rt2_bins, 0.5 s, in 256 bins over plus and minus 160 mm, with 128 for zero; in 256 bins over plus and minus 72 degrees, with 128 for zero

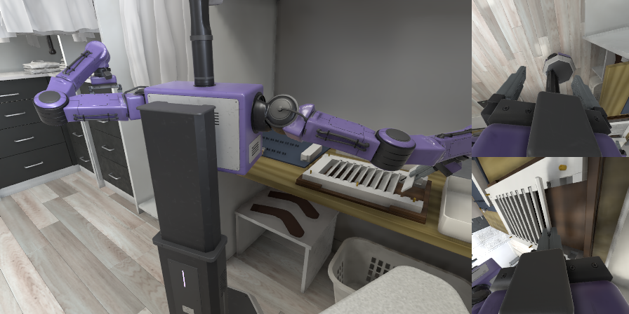R 313 -666 91, 19 58 -79, -19 -77 -61, 5. L 147 535 290, 0 0 -100, 77 -64 0, 94. Base. Camera -672 -415 528, 84 37 -40, 39 -92 -2

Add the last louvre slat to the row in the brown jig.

0 127 126 126 128 128 128 255 128 128 128 128 128 128 0 128 128 128
